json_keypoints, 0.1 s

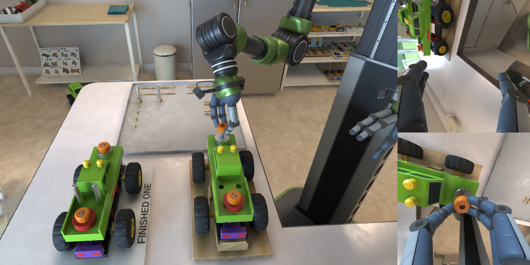R 533 -143 1108, 0 -3 -100, -26 -96 3, 20, tips 0 -24 145, 12 15 147, -12 13 147. L 298 141 1100, 65 -24 -72, -68 25 -69, 126, tips 0 75 145, 12 -74 147, -12 -74 147. Base. Camera 965 287 1567, -49 -61 -63, -78 63 0
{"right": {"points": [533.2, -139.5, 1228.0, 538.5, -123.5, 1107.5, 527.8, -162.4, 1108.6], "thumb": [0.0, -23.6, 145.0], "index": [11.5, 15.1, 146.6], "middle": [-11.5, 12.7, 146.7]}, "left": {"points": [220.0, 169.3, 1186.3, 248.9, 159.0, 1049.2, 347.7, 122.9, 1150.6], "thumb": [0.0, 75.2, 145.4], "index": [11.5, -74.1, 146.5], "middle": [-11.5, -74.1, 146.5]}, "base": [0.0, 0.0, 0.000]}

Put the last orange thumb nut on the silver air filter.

{"right": {"points": [533.7, -138.7, 1225.2, 534.8, -132.7, 1104.7, 528.2, -156.7, 1106.0], "thumb": [0.0, -15.4, 142.9], "index": [11.5, 7.8, 144.3], "middle": [-11.5, 6.5, 144.5]}}
